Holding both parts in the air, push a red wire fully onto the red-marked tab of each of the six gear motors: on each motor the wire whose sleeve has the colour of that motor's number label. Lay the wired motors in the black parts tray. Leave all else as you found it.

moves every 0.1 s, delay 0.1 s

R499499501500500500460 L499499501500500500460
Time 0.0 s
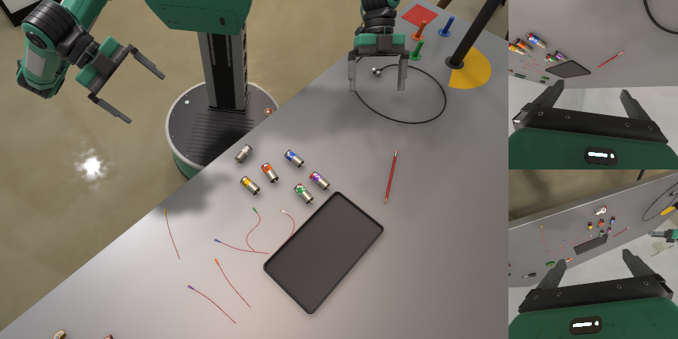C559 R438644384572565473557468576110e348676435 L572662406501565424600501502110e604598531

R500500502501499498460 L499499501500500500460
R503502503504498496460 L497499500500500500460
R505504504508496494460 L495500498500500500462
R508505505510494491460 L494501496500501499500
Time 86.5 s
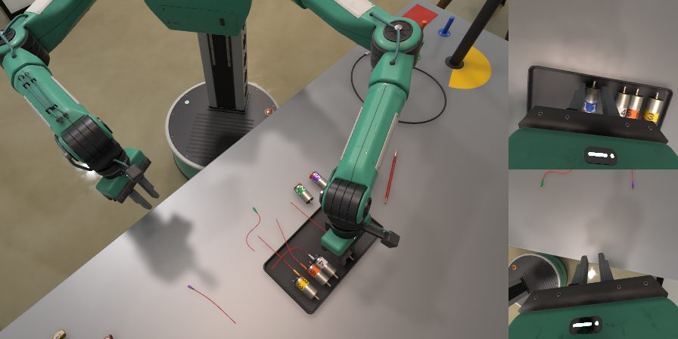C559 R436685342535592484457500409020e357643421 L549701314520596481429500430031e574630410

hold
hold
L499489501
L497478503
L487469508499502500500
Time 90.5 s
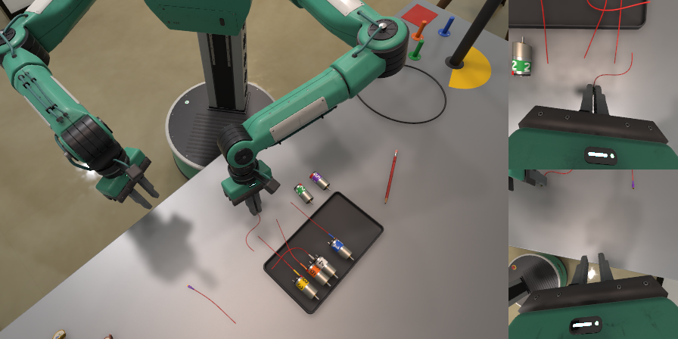C559 R436685342535592484457500409020e357643421 L497702343517595473417500444004e564626405

R489499499500501501500 L495483501
R480497497501504502500 L486471500
R473495495503506503500 L475465500e480483493
R468494494504508504500 L464468500
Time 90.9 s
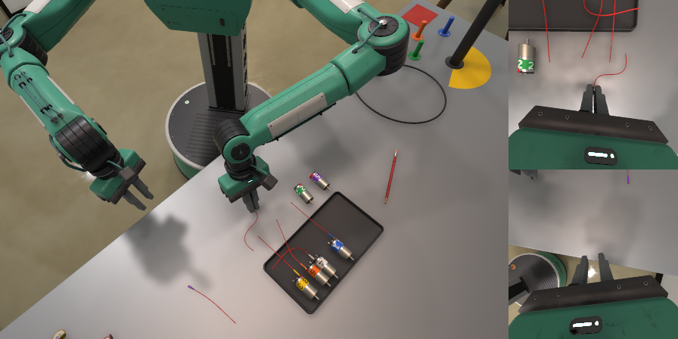C559 R432685341533593484455500411020e355642422 L494695343517595473417500444004e563623404

R466494494504510505500 L457476499
R465493494504511506500 L452485498
R465493494505511506500e500487499 L451492498
R465493493505511506500 L451500499e452502488
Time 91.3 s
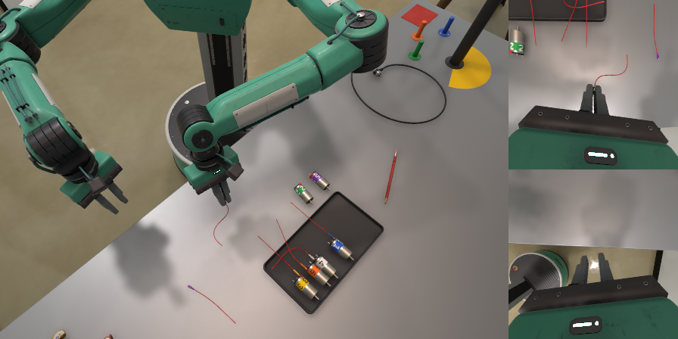C559 R417682338524596486443502418020e353639423 L476685342518595474417500444004e548618399

R463493493505512507500 L451506499
R464494493505513507500 L456513499
R466498494505513507500 L463520500
R473500495505512507500 L474521499
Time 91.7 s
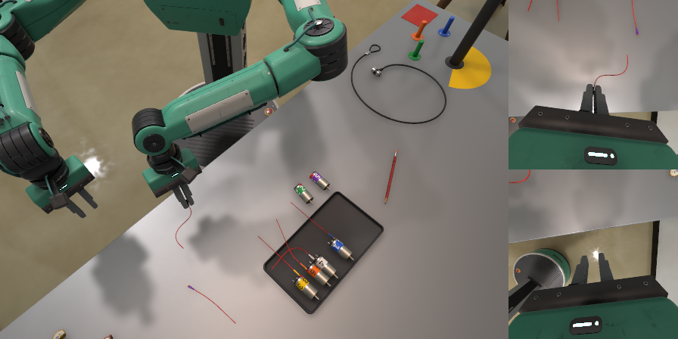C559 R401680334513599491428503430020e353633423 L454688341518595474417500444004e528619395

R479503496505510506500 L484521500
R486506498503508505500 L492521501
R490509499502505503500 L496520501
R494509500501502502500 L499514500
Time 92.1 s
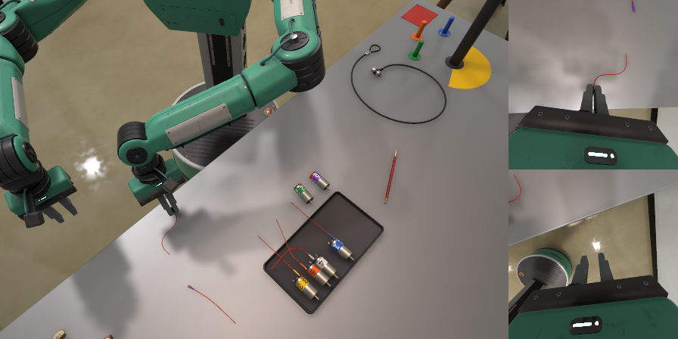C559 R391681332504600496419501441020e356632421 L446696341518595474417500444004e519626394

R498507501 L500509501
R500503501 L500504502
R500500501
hold
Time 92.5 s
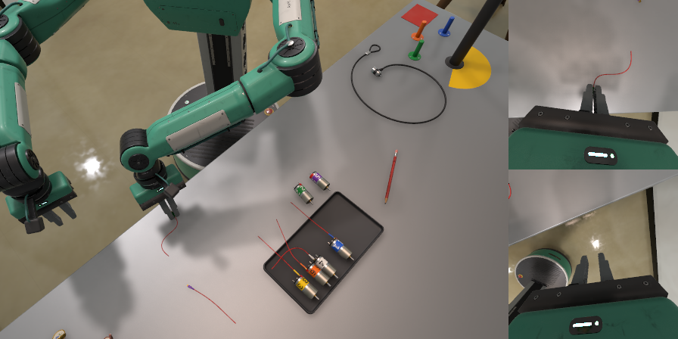C559 R389685332501600497417500444020e357634421 L445702341518595473417500444004e518628394

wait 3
R501499501
R502499501
hold
hold
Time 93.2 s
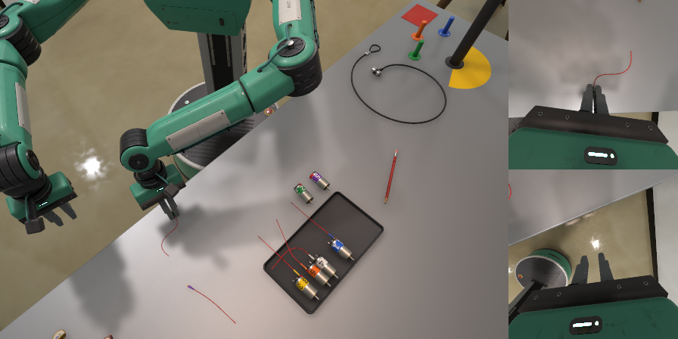C559 R389685332501600497417500444020e357634421 L445702341518595473417500444004e518628394

hold
L500499501
hold
hold
L501499501
L501499501500500500511
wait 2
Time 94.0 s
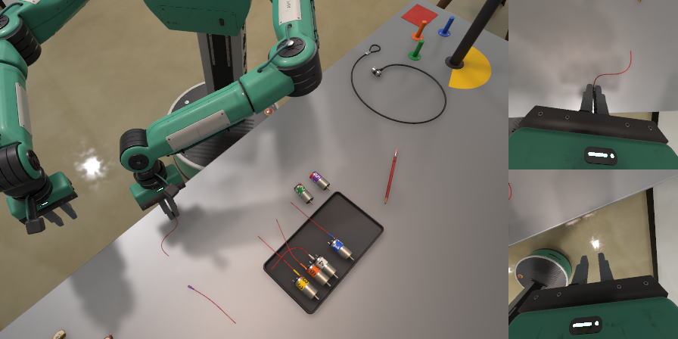C559 R389685332501600497417500444020e357634421 L445702341518595474417500444004e518628394

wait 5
L501500501
hold
L502500501
hold
hold
R511500503500500500495 L502493501
R523502505 L503485501
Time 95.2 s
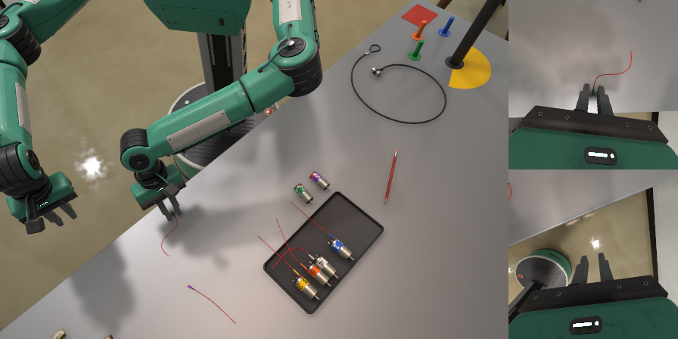C559 R389685332502600497417500444020e357634421 L445702341517595474417500444015e519628394

R538502507 L509477502
R548501509 L518473503500499500500
R551500509e524502491 L531473504
R549500509e524500492 L541478506501499501500
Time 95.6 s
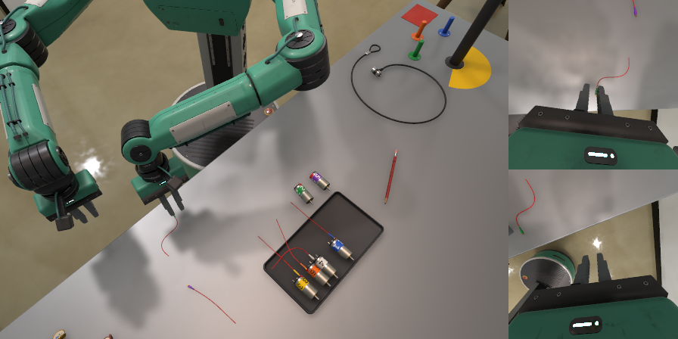C559 R404686334501600497417500444015e362635419 L449693341518595474417500444015e524623394

R543500508499500499500e523501492 L548484507501499501500
R537500507e521502493 L551489507501499500500
R530500506e520502494 L551492507
R527501505e520503495 L551494508501499500500
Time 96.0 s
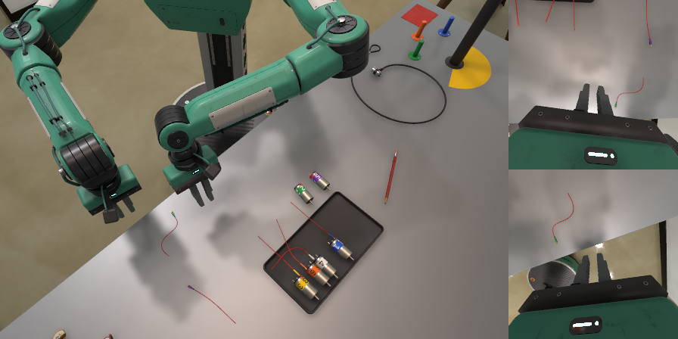C559 R423687337502600497417500444015e371635416 L470686344517595475418499443015e543618398

R524501505e519503495 L552496508
R523502505e517503497 L553499507
R520502505e515501497 L552501507
R518503504e516502497 L551501507501499500500
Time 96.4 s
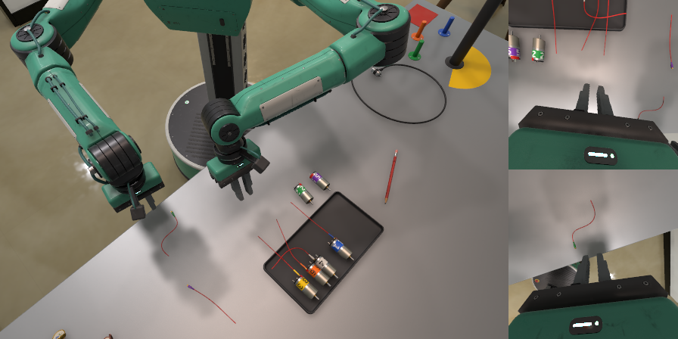C559 R435688339502600497417500444015e377635415 L493685346517595475418500442015e564618406

R516504504 L551503508
R515506504 L550505508500499500500
R513507503 L547508507
R511509503 L543511506501499499500
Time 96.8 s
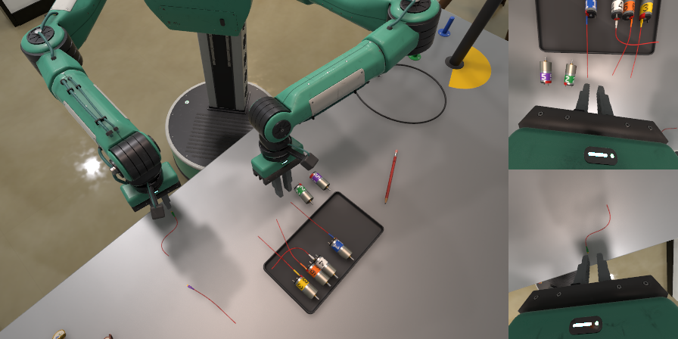C559 R443690340502600497417500444015e383636414 L516687349517596476419499441015e582620417

R507510502 L530512505
R503510502 L514509503
R500506502 L505505502
hold
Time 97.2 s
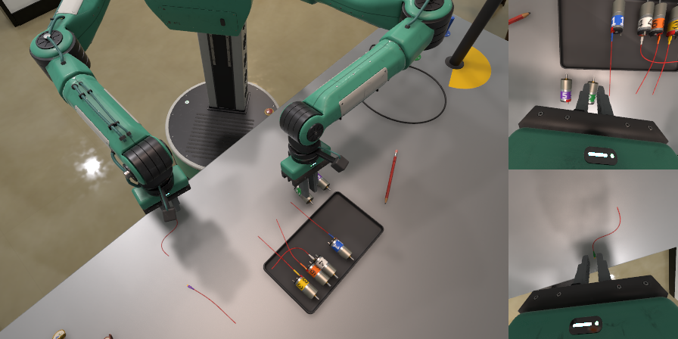C559 R446695340502600497417500444015e385639414 L530692351517596477419500441015e590624424

hold
R500499501500501500500
R500499501
hold
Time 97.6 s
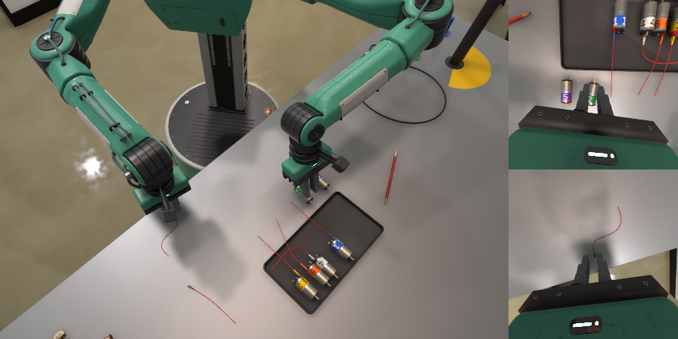C559 R446695340502600497417500444015e386639414 L530692351518596477419500441015e590624424

hold
hold
R498499502
L498498501
R498499501
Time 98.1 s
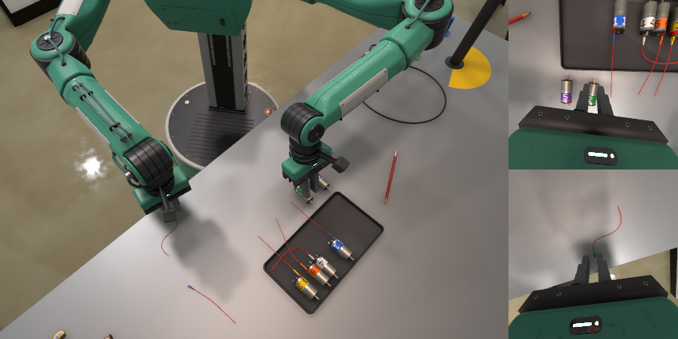C559 R446695340502600497417500445015e385639414 L530692351518596477419500441015e590624424

hold
hold
hold
R500502501500499500500 L499503501500500501525e498499498
R500506500 L499508500
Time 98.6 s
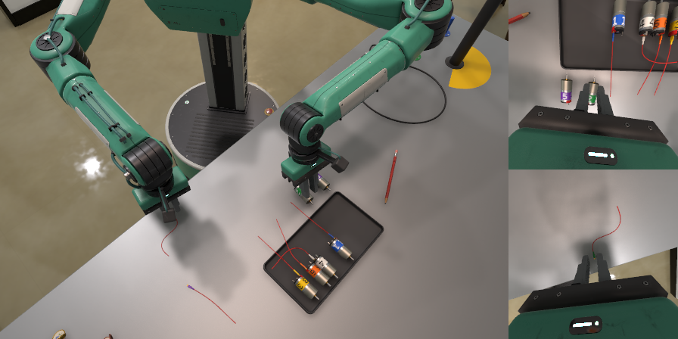C559 R446695340502600497417500445015e385639414 L530692351518596477419500441015e590624424

R499510500500499500500 L499512500499501500500
R499513501500498500500 L499514501
R499511501 L499512501500501500500
R499508501 L499510501
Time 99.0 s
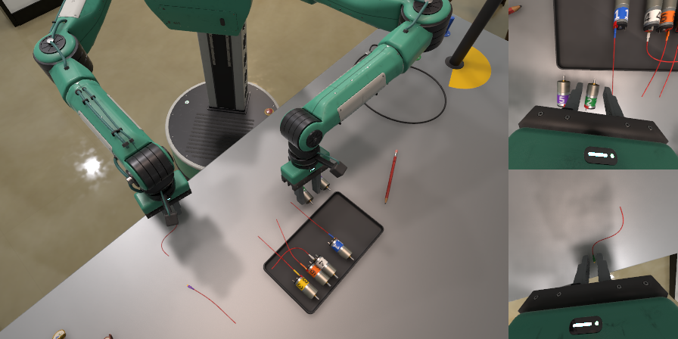C559 R446700340502600497418500443015e386642414 L530698351517596476419500441040e590625424

R499505501 L499507501
R500503502 L499503501
L499500501
R499500501
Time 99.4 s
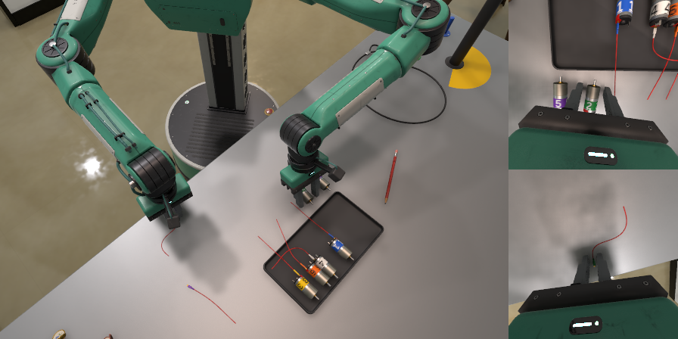C559 R446703340502600497418500443015e386643414 L530701351516596477419500442040e590627423

hold
hold
R499500501500500500485 L499499501500500500460
hold
hold
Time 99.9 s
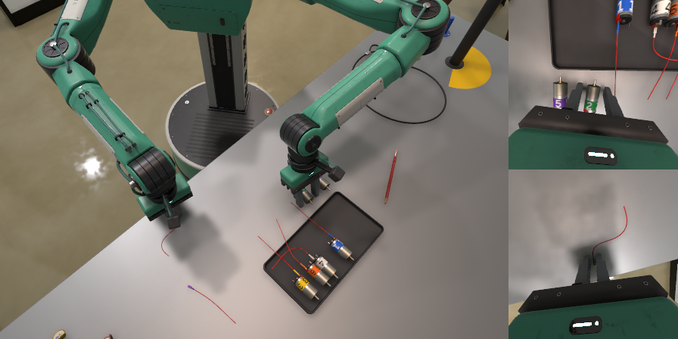C559 R446703340502600498418500443004e387644414 L530701351516596477419500442034e590627423

R499500501
hold
hold
R499490501 L499490501
R501478502499499499500 L498481501500500501500
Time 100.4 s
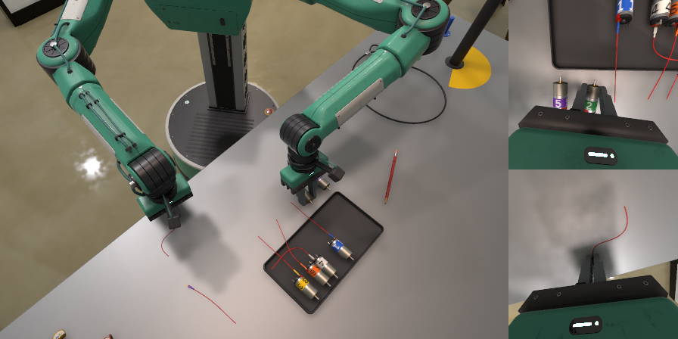C559 R446703340502600498418500443004e387644414 L530701351516596477419500442024e590627423

R505465504497496495500 L494473501503500505500
R508460505496492492500e487485501 L491471501506501509500
R509465505495489490500e483488503 L489475501507502512500
R511472505494487489500 L489481500507502513500
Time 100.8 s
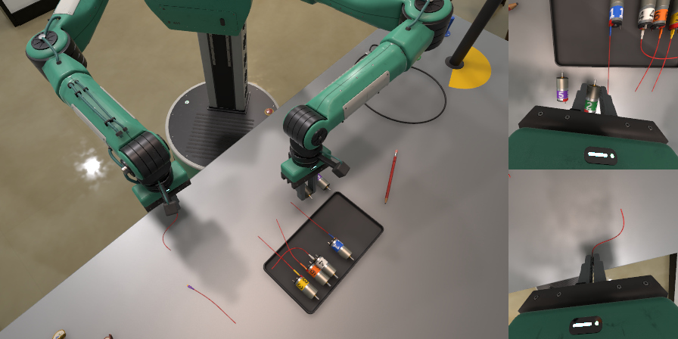C559 R448690341508599494422503437004e382638414 L527692351509598481418496442024e590624424

R511477506494487489500 L488486500508501513500
R513478507494487489500 L487488500509501513500
R514478507493487488500 L485488500508502513500
R515480507493487488500 L485489501508502514500
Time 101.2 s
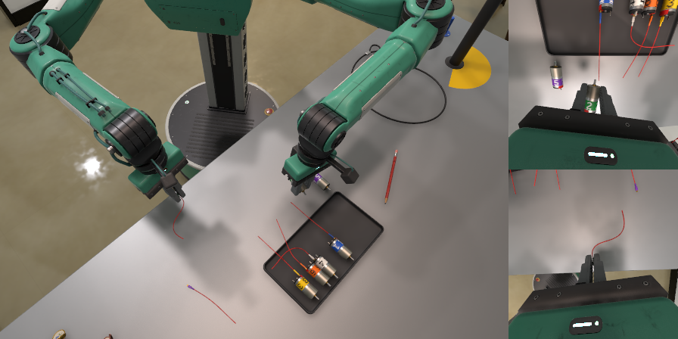C559 R454679343527596488437508423004e374637415 L522685350489599493419487443024e590625424

R516481508494487489500 L484491501508501514500
R517482508494487489500 L484492500508501513500e493504493
R518483508494487488500 L483493500508502513500e491504491
R518485509494487488500 L482494501508502513500
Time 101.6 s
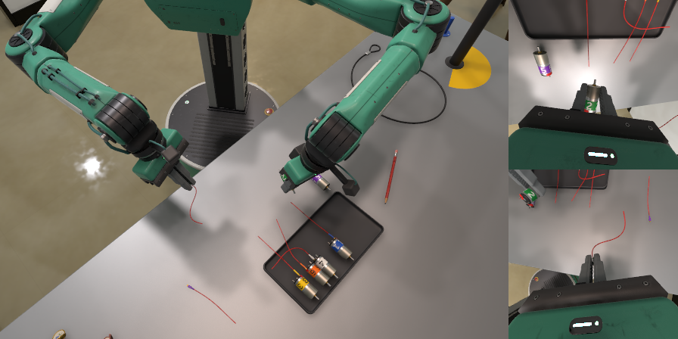C559 R461670346545588486455509411004e370640416 L516681350468595506421477443024e589626422

R519485509494487489500 L482495501508502514500
R519486509493487489500 L482496501508501514500
R519488508493487488500e504513500 L482497501508501513500
R519489508494487488500e506512500 L482497501508502514500
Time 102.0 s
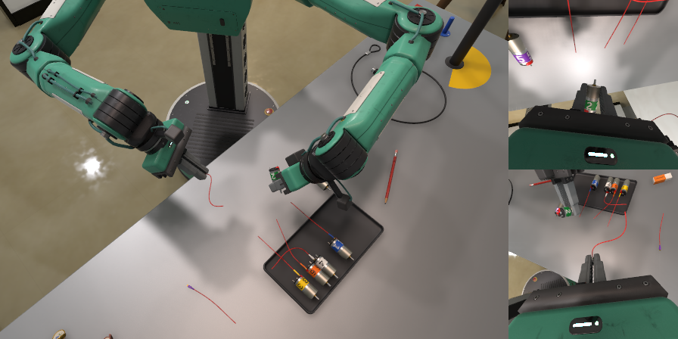C559 R470664349562578488475505403004e370645417 L508680350450585519425469442024e586630419

R520490509494487488500 L482497501508502514500
R520491509494487489500 L483497501508501513500
R519493508493487489500 L484498501509501513500
R518494508493487488500 L484498501508502514500
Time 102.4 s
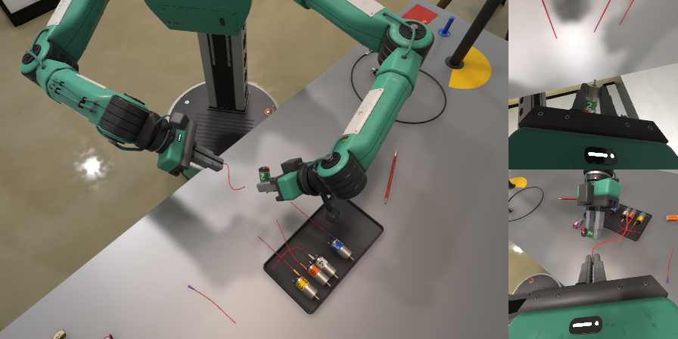C559 R479660352576565496495499400004e373651417 L500679350435569530431461439024e582636415

R518496507494487488500 L485499501508502514500
R518497507494487489500 L486499502508502513500
R517498507494487489500 L488498502508501513500
R516499507494487489500 L488497502509501514500
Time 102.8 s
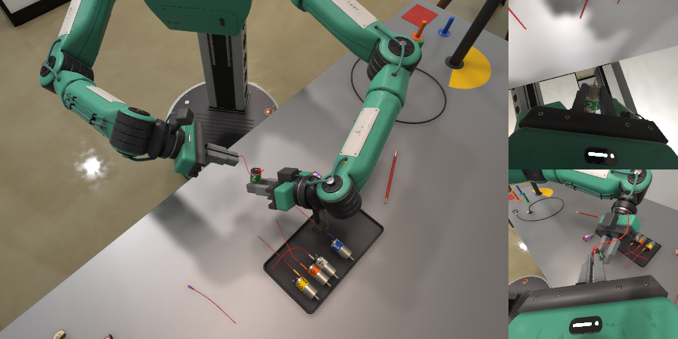C559 R487658355586550506514488402004e380659417 L494679350423550540438456435024e577643412

R516501506494488489500 L489498502508502513500
R517503506494489490500 L490498502507502511500e486513494
R515506505496493493500 L493496503505501508500e491507496
R512507503498497497500 L496495503
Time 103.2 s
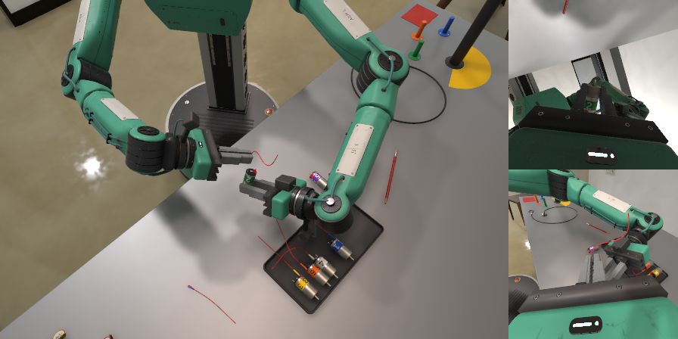C559 R495660356591537519529475408004e390664417 L490678350417529547445453431024e572650410

R506504502499499499500 L498497503
L499497502500500500500
hold
L499499501
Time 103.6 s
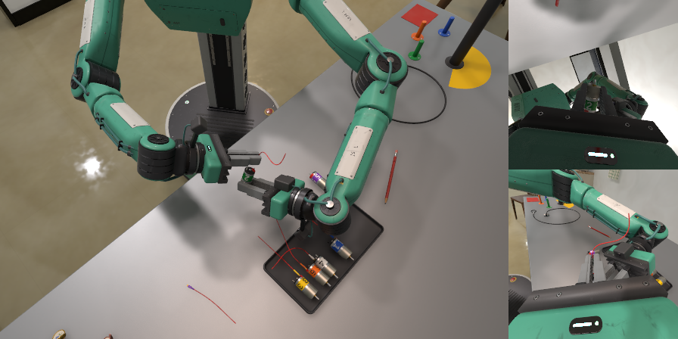C559 R498662357592535521531472409004e394666418 L489677351416525548446452430024e572651410

hold
hold
R499500501499499500500
R499501500499498499500
R498502499499498499500
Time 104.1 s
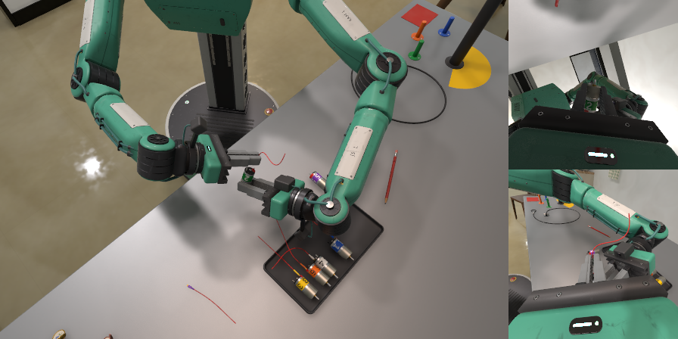C559 R498662357591535521531472409004e394666418 L489677350416525548446452430024e572651410

R498503499
R498503499499499500500
R498502500
R498502500
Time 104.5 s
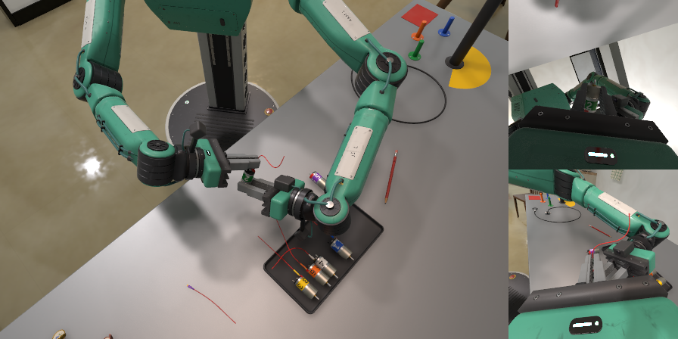C559 R498664356591534523534471411004e396666418 L489677350416525548446453430024e572651410

hold
hold
hold
R498503500
R497506499499501502500
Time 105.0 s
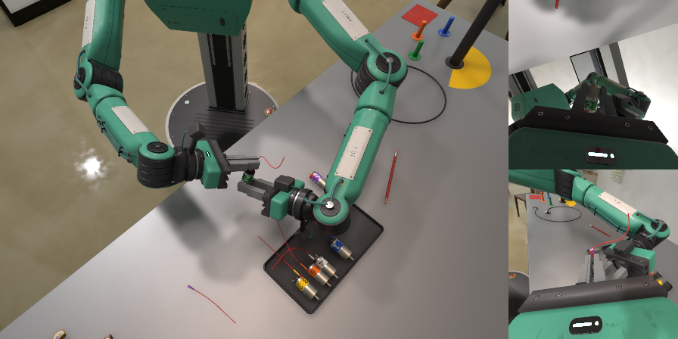C559 R498664356591534523534470411004e396666418 L489677350416525548446452430024e572651410

R496508498
R496508497
R496509497500501502500
R496509497499501503500
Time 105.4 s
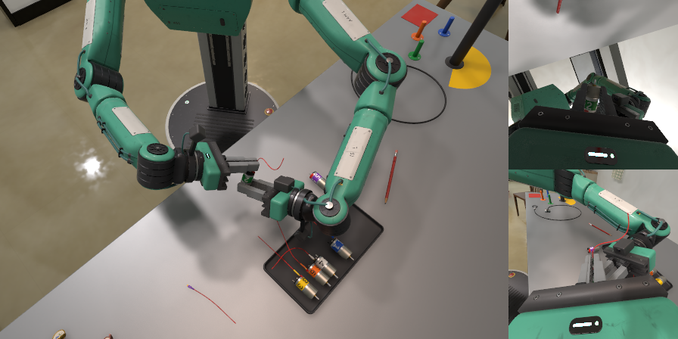C559 R497665355591534523534470411004e396666418 L489678350416526547446453430024e572651410

R495508497499501503500
R495508497499502503500
hold
hold
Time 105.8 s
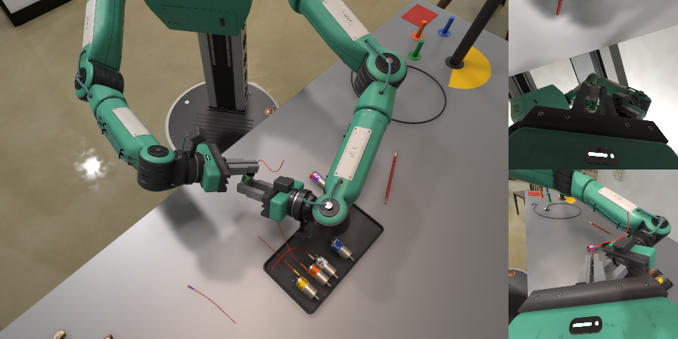C559 R497667355591536523534470411004e396666418 L488679350416526547446453430024e572651410

hold
R497503500500501501500
R498499501
R499496502500500500500
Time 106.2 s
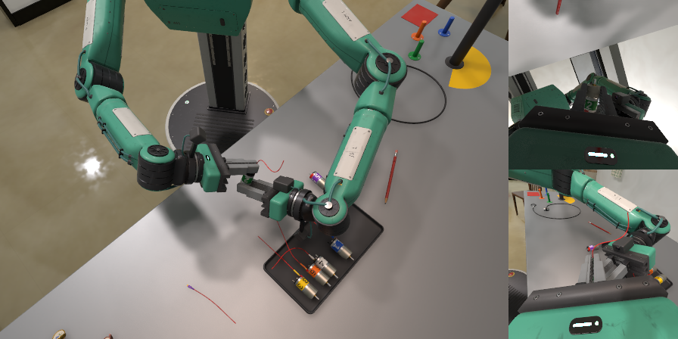C559 R497667355591535522534470411004e396666418 L488679350416526547446452430024e572651410

R499495503
R500495503500500499500e499496499
R500495503e501496498
hold
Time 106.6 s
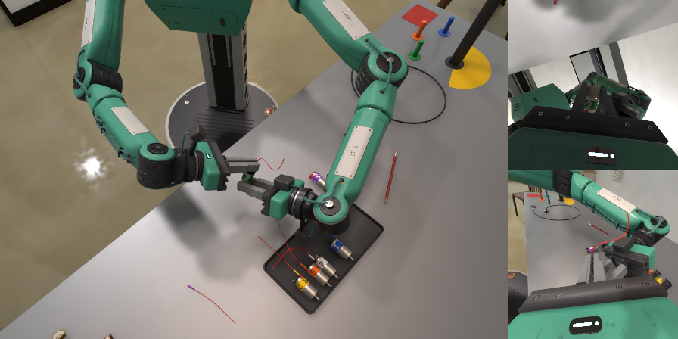C559 R497665355591535522533470410004e395666418 L489677351416525547446452430024e572651410

hold
hold
R499498503500499499516
R498499503
hold
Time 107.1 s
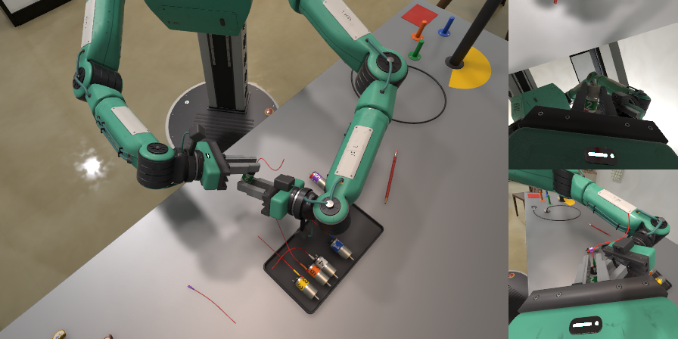C559 R497665355591534523533470411019e395666418 L489677351416525548446452430024e572651410

R499499501
hold
hold
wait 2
R492496500500501501500 L504498502
